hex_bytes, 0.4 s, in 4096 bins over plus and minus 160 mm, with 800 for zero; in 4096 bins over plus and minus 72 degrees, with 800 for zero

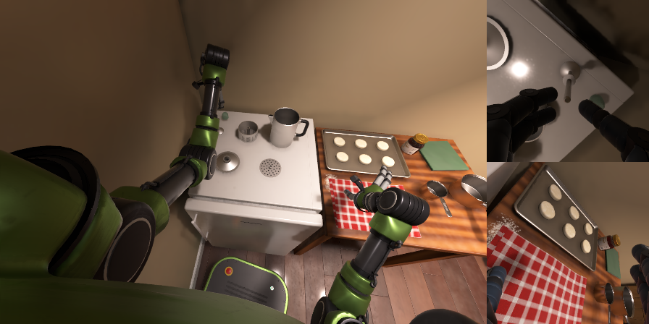R 439 610 316, 45 51 73, 60 -78 17, 126, tips 0 -75 146, 12 74 147, -12 74 147. L -121 557 676, -1 100 -5, -45 4 89, 22, tips 0 20 146, 12 -19 147, -12 -19 146. Base. Camera 1577, 0 83 55, 100 0 0

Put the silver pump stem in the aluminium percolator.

8008008008008008000008008008008008008008008008007FB801846800800800D5A8007E98018008177FA8008177FA800800800
